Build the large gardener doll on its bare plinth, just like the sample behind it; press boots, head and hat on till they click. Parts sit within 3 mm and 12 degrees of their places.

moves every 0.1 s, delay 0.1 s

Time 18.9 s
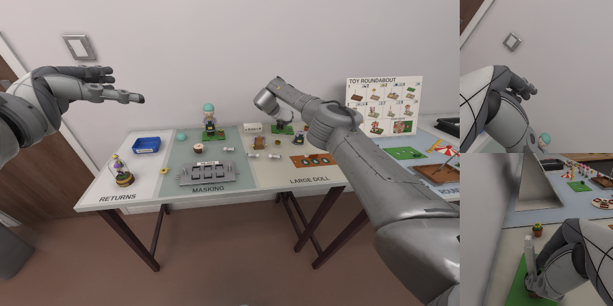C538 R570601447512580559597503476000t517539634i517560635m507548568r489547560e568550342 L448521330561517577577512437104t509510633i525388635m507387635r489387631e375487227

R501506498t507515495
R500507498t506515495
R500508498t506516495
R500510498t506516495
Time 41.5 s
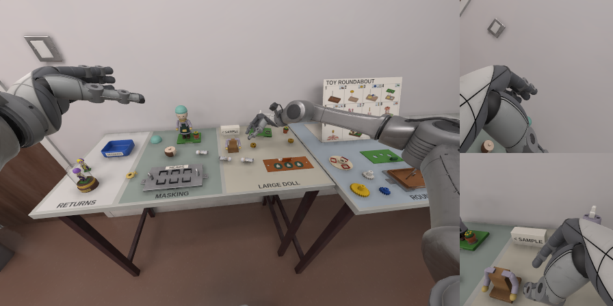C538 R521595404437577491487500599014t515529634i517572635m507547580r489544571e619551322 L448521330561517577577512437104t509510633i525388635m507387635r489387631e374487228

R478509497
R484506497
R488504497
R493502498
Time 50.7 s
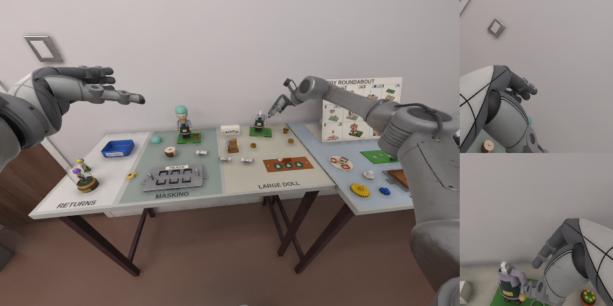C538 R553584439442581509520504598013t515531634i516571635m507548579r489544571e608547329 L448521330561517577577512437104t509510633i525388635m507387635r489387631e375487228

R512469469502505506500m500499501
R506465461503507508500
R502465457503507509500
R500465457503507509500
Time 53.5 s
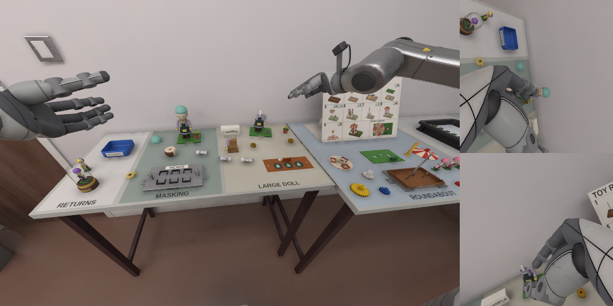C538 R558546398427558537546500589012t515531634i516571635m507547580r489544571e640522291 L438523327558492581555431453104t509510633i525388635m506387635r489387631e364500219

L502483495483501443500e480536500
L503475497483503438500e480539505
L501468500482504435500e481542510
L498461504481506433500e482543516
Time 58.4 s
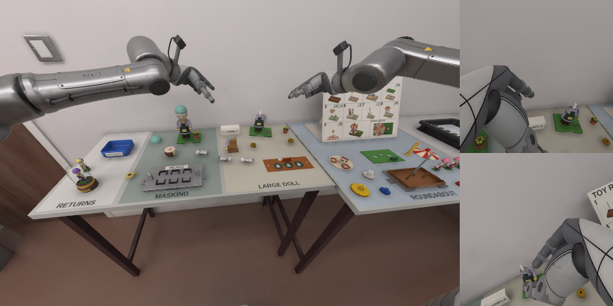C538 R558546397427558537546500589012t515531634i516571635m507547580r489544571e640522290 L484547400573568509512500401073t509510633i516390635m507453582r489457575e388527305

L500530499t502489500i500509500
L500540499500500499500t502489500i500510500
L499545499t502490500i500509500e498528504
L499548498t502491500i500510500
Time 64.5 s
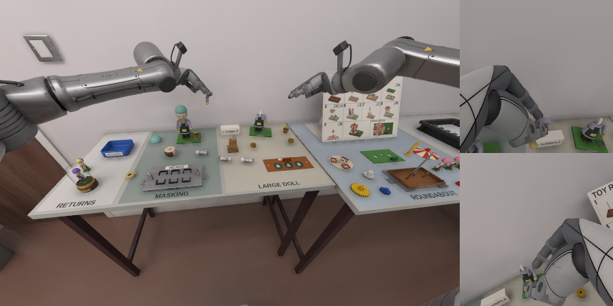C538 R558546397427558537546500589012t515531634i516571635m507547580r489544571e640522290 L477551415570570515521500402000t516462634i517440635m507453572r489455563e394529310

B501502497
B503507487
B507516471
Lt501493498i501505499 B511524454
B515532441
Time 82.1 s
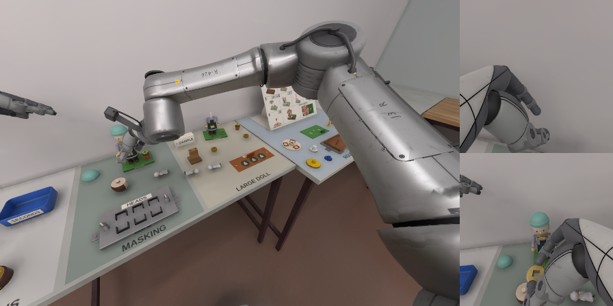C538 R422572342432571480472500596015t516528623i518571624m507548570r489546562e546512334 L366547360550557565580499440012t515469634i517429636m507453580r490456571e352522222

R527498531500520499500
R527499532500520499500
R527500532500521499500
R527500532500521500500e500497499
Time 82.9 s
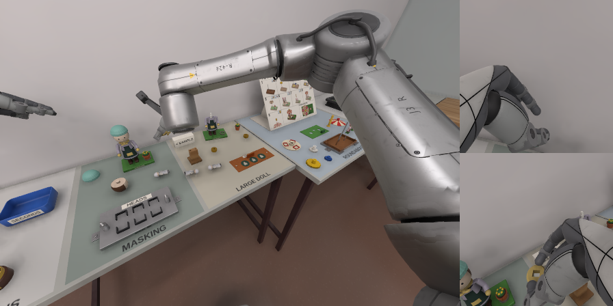C538 R444571371432571520528500596015t516528623i518571624m507548570r489546562e552508334 L366547360550557565580499440012t515469634i517429636m507453580r490456571e352522222

R526502533500521499500
R526502532500521499500
R526502532500521500500
R526503532500520500500
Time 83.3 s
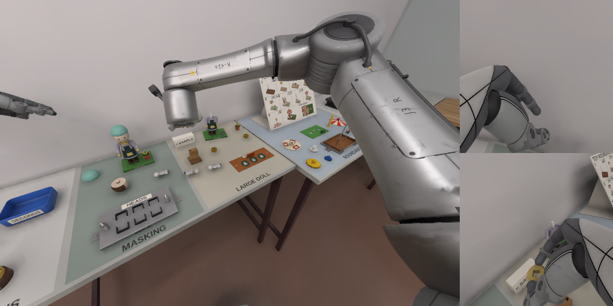C538 R454571386441571539554499584015t516528623i518571624m507548570r489546562e551509334 L366547360550557565580499440012t515469634i517429636m507453580r490456571e352522222

R526504532500520500500
R525503532500520500500
R525503532501521499500
R525504532501521499500
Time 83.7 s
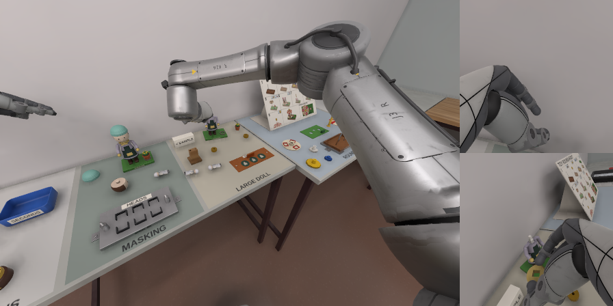C538 R465573400454571553576500565015t516528623i518571624m507548570r489546562e547513335 L366547360550557565580499440012t515469634i517429636m507453580r490456571e352522222

R525505532501520500500
R525506532500519500500
R522505529500518500500
R519505525501516500500
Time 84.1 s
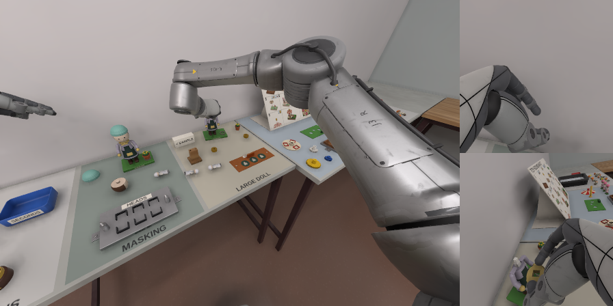C538 R475575415471571564591500542015t516528623i518571624m507548570r489546562e541518336 L366547360550557565580499440012t515469634i517429636m507453580r490456571e352522222

R515504519501512500500
R512503514501509500500
R508502507t500505498
R504501502501502500500t500503499i501496499m500500501r500500501
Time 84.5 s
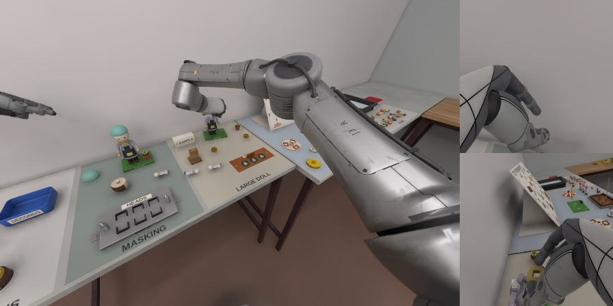C538 R482577424484571569597499524015t516528623i518571624m507548570r489546562e534524336 L366547360550557565580499440012t515469634i517429636m507453580r490456571e353522222

Rt500503499m500500502r500499502
Rt500503499m500500503
R500499500t500504499
R496499506500501500500
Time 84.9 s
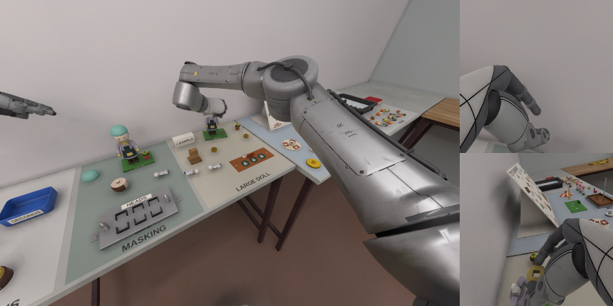C538 R483578425485570569598499522015t516527622i518571624m507548572r489545564e534525336 L366547360550557565580499440012t515469634i517429636m507453580r490456571e352522222

R492499512499502500500
R490500514499502499500
R492500512500502499500
R494501509501502500500
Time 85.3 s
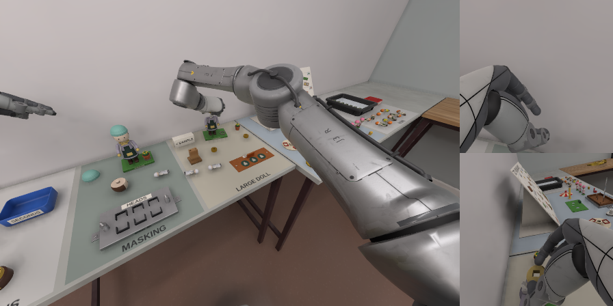C538 R480578429487572569598499520015t516528622i518571624m507548573r489545564e526529334 L366547360550557565580499440012t515469634i517429636m507453580r490456571e352522222

R496501507501502500500i500495498
R498502505i500496498r500500501
R499503502
R500504500500500500500
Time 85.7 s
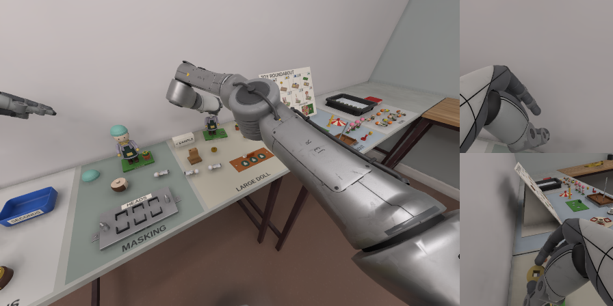C538 R477579433489571569598498517015t516528622i518570624m507548573r489545564e516535331 L366547360550557565580499440012t515469634i517429636m507453580r490456571e353522222

R501503499
R501504498
R502504498
R502505498
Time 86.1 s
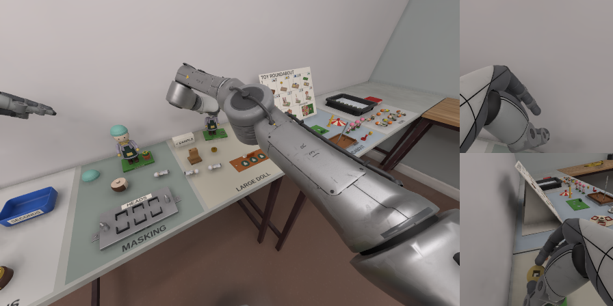C538 R477581434489572569598498517015t516528622i518571624m507548573r489545565e514537330 L366547360550557565580499440012t515469634i517429636m507453580r490456571e353522222

R502505498
R502504498
R502502498
R502501497
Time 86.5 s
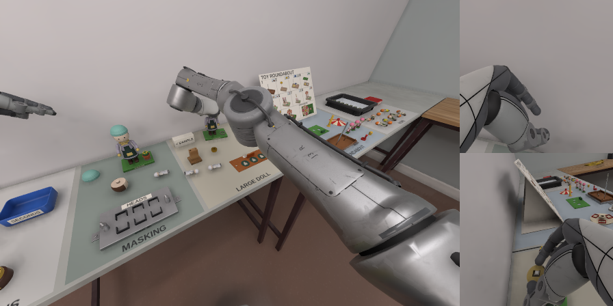C538 R477583434489572569598498517015t516528622i518571624m507548573r489545565e514538330 L366547360550557565580499440012t515469634i517429636m507453580r490456571e353522222

R502502497
R502502498
R502502498
hold
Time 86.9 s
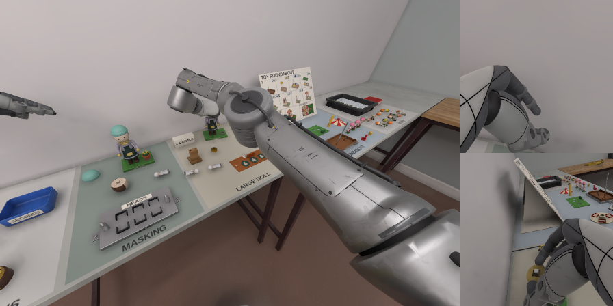C538 R477584434489571569598498517015t516528622i518571624m507548573r489545565e514539331 L366547360550557565580499440012t515469634i517429636m507453580r490456571e352522222

hold
hold
hold
hold
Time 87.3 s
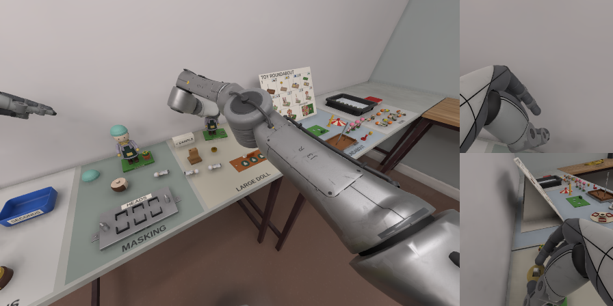C538 R477585434489572569598498517015t516528622i518571624m507548573r489545565e514539330 L366547360550557565580499440012t515469634i517429636m507453580r490456571e352522222

hold
R502499497
R502498496
hold
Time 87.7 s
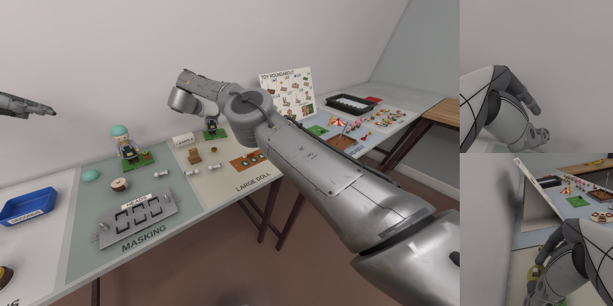C538 R477585433489572569598498517015t516528622i518571624m507548573r489545565e514539331 L366547360550557565580499440012t515469634i517429636m507453580r490456571e353522222

hold
hold
hold
hold
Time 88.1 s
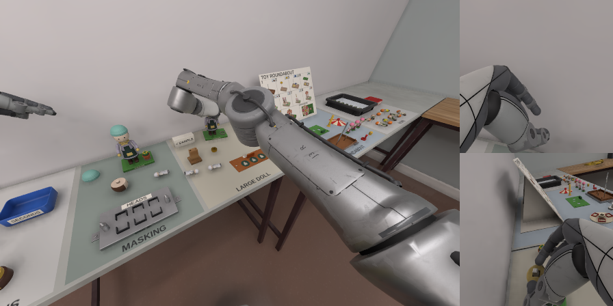C538 R477584433489572569598498517015t516528622i518571624m507548573r489545565e515538331 L366547360550557565580499440012t515469634i517429636m507453580r490456571e353522222

hold
hold
R502500498
R502501498
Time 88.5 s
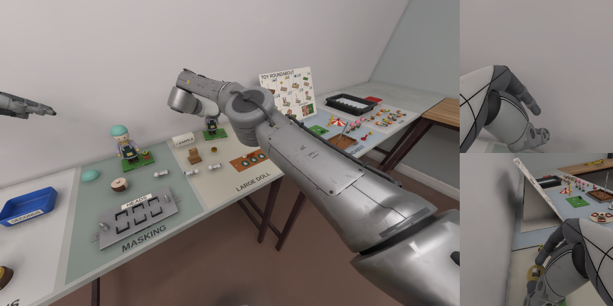C538 R477584433489572569598498517015t516528622i518571624m507548573r489545565e515538331 L366547360550557565580499440012t515469634i517429636m507453580r490456571e353522222

R501502497
R501502497
hold
R502500498t500503500
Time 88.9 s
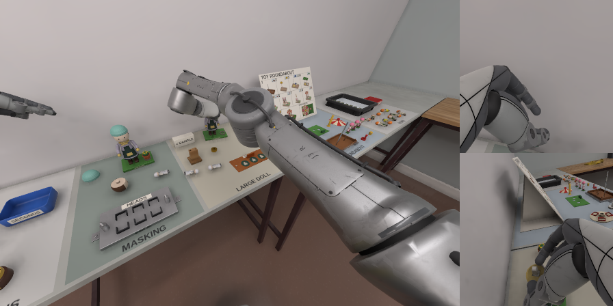C538 R477586433489571569598498517015t516528622i518571624m507548573r489545565e515539331 L366547360550557565580499440012t515469634i517429636m507453580r490456571e352522222

hold
Rt500504499i501495498
Rt500503500i501496499
Rt500501500i500499500
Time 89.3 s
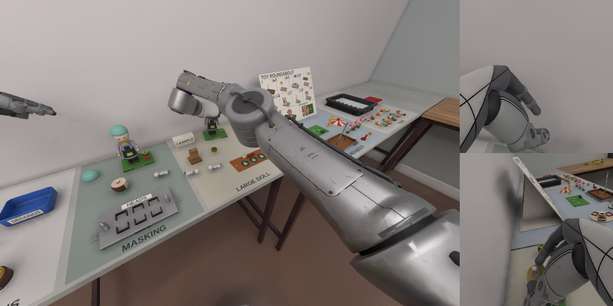C538 R477586433489572569598498517015t516528622i518571624m507548573r489545565e515539331 L366547360550557565580499440012t515469634i517429636m507453580r490456571e353522222

Rt500499500i500501500
hold
Rt500499500i500501500
Rt500498500i500501500
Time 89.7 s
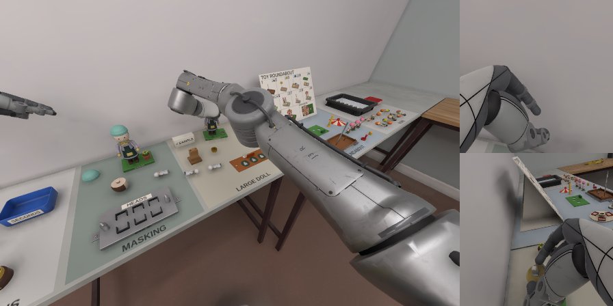C538 R477586433489572569598498517017t516527622i518572624m507548573r489545565e515539331 L366547360550557565580499440012t515469634i517429636m507453580r490456571e353522222

Rt499496500i499503500
Rt499492500i499509499m500500502r500499502
Rt498490501i498509500m500499505r500499504
Rt498491501i499506500m500499505r500499505
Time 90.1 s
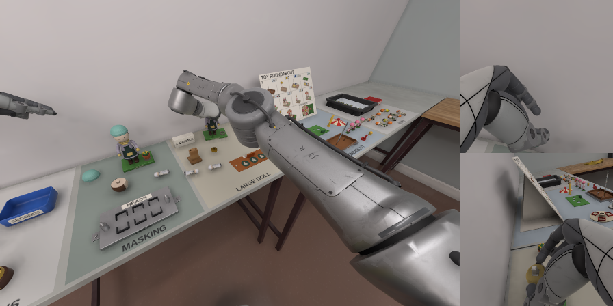C538 R477586433489572569598498517024t515522622i517578624m507548574r489544566e515539331 L366547360550557565580499440012t515469634i517429636m507453580r490456571e353522222

Rt499493501m500500505
Rt500498500r500500502
R502498497t501503499r500500501
R502493494t501504499r500500501
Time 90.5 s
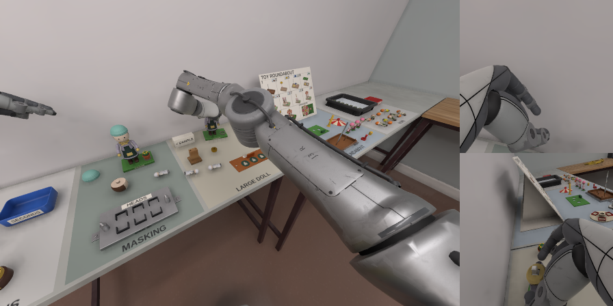C538 R477586433489572569598498517033t514515623i516582624m507547580r489544570e515539331 L366547360550557565580499440012t515469634i517429636m507453580r490456571e353522222

R503488491
R504485486
R505486483t500501500
R505487483
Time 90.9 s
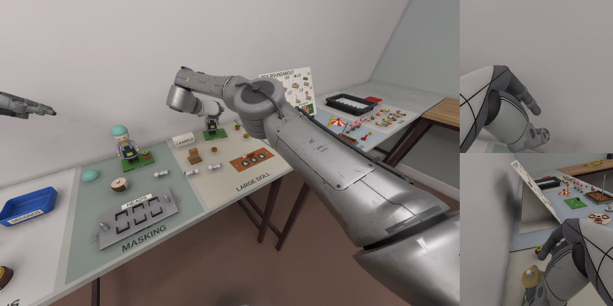C538 R478582429489571569598498517030t514519622i516582624m507547580r489543571e520534333 L366547360550557565580499440012t515469634i517429636m507453580r490456571e353522222

R504489485
R503493490
hold
hold
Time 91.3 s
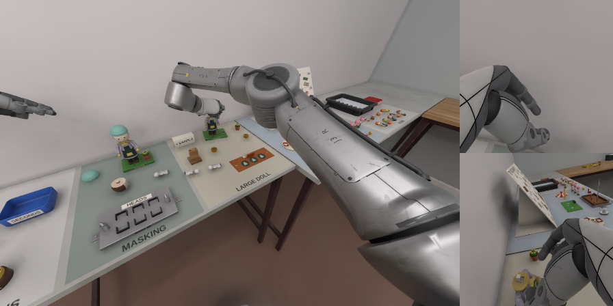C538 R478578425489571569598498518029t515519622i516582624m507547580r489543571e525528334 L366547360550557565580499440012t515469634i517429636m507453580r490456571e352522222

hold
hold
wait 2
R501499500
hold
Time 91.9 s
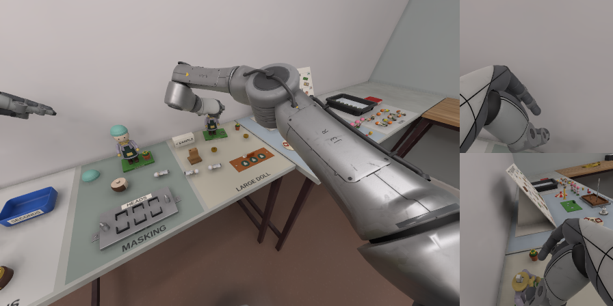C538 R478578425489572569598498517029t515519622i516582624m507547580r489543571e525528334 L366547360550557565580499440012t515469634i517429636m507453580r490456571e353522222

hold
hold
R502499498t500499501i500502501m500500501
Rt499495506i501508507m499500512
Rt496485511i504519511m498513536
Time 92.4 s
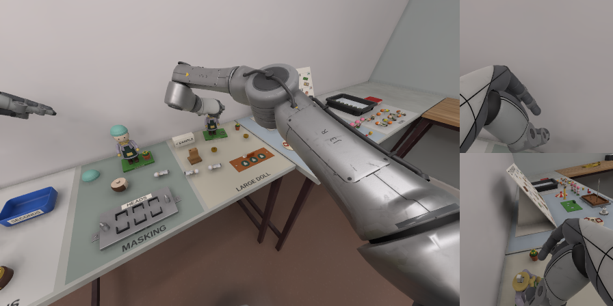C538 R478578425489572569598498517030t514519623i516583625m507547580r489543571e525528334 L366547360550557565580499440012t515469634i517429636m507453580r490456571e353522222

Rt495476510i508525509m499545551
Rt496478505i507517505m501561542
Ri505507501m502547519
Ri503504499m501525502
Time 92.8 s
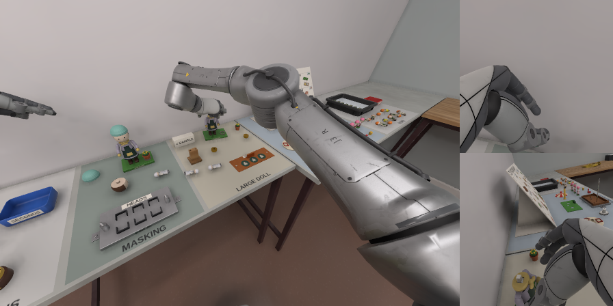C538 R478578425489572569598498517092t509494634i524609636m506595635r489543571e525528334 L366547360550557565580499440012t515469634i517429636m507453580r490456571e353522222

Rt500497499m500511499
Ri501504499
hold
Rt500499500
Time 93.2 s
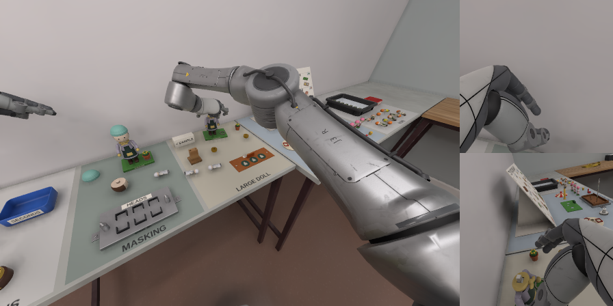C538 R478578425489572569598498517104t509491633i526613635m507613635r489543571e525528334 L366547360550557565580499440012t515469634i517429636m507453580r490456571e352522222

hold
R499500496500497500500t501507501i500494501m500496500
R494502490501492500500t502511501i500490501m500492500
R490503485501488501500t502513500i500488500m500489500
R486505480501484501500t502511500i500489500m500489500
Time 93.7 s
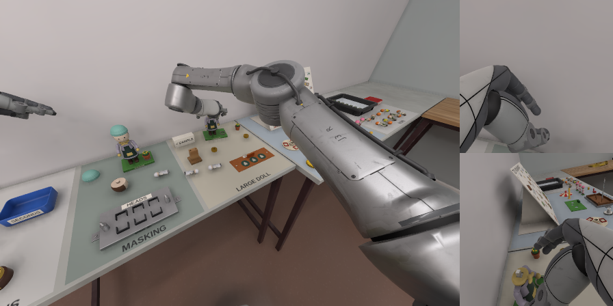C538 R476579423484571569597498524091t510498634i526605636m506607635r489543571e528527334 L366547360550557565580499440012t515469634i517429636m507453580r490456571e353522222

R485506478501482501500t501505500i500490500m500489500
R484507477501481501500t501505500i500495500m500495500
R483506477501481501500i500496500m500495500
R483506477501480501500t500504500i500499500m500499500
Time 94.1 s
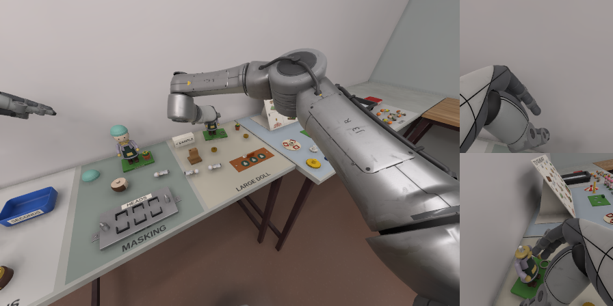C538 R469582414467570564588498548072t511507634i526594635m506596635r489543571e536522336 L366547360550557565580499440012t515469634i517429636m507453580r490456571e352522222

R483506477501480502500t500508500i500497500m500496500r500500497
R484506478501481502500t500501500i500499500m500498500r500500501
R483506479501481502500r500500501
R483507479501481501500i500501500
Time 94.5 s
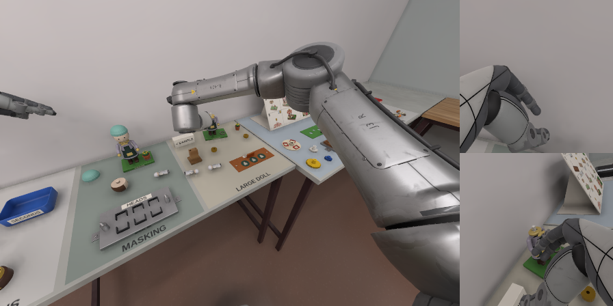C538 R461585405449568553572499570064t512512634i526592635m506593635r489543571e543520337 L366547360550557565580499440012t515469634i517429636m507453580r490456571e352522222

R483507478501480501500
R483507478501480502500
R483506479500481502500
R483506479500481502500
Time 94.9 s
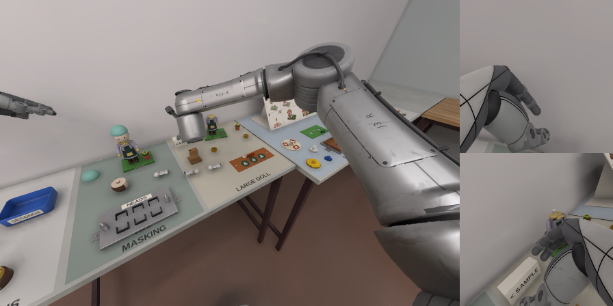C538 R453588395435566538550498587067t512510634i526593635m506593635r489544572e548520338 L366547360550557565580499440012t515469634i517429636m507453580r490456571e352522222

R482506479500481502500
R482507479500480502500
R483507480500480502500
R483507480500481502500e503507502
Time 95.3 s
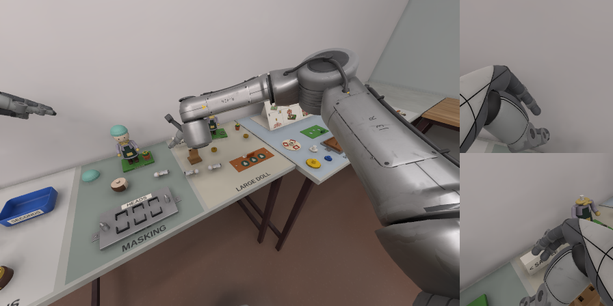C538 R444591386426565519524499597067t512509634i526593635m506593635r489544572e552522338 L366547360550557565580499440012t515469634i517429636m507453580r490456571e352522222

R482506480500481502500e499505501
R481506479500480502500e497505501
R482506480500481502500e495506501
R482506480500481502500e491503500
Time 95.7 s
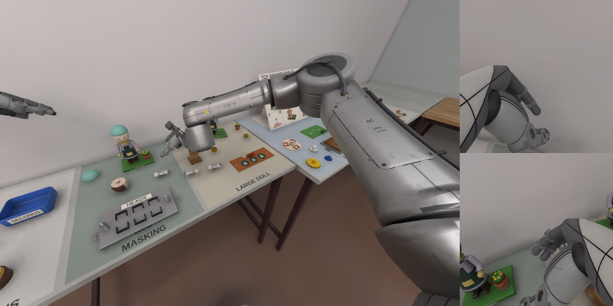C538 R436594377422563498497499600067t512509634i526593635m506593635r489544572e552524339 L366547360550557565580499440012t515469634i517429636m507453580r490456571e352522222

R481507480499481502500e486501499
R480506480499480502500e479496497
R480506479499480502500e474494495
R481506479500481502500e469492493
